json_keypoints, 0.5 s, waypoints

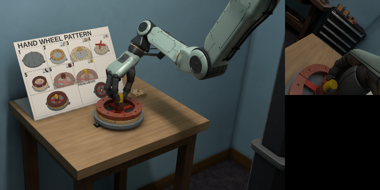R 587 145 103, 1 4 -100, -12 99 4, 18, tips 20 37 149, 32 73 150, 8 75 150, -13 52 68. Base. Camera -701 858 854, 75 -48 -45, -51 -86 6
{"arm": {"points": [585.8, 140.4, 222.7, 588.8, 126.2, 102.1, 584.3, 163.7, 103.5], "thumb": [20.0, 37.4, 148.5], "index": [31.7, 73.3, 149.7], "middle": [8.3, 75.4, 149.8], "ring": [-13.3, 51.9, 67.8]}, "base": [0.0, 0.0, 0.000]}

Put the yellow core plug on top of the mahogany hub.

{"arm": {"points": [585.4, 140.7, 213.3, 587.6, 133.7, 92.9, 584.8, 156.5, 93.8], "thumb": [22.7, 68.1, 136.6], "index": [28.7, 58.7, 144.6], "middle": [7.5, 59.2, 142.7], "ring": [-13.3, 51.3, 67.8]}, "base": [0.1, 0.0, 0.000]}
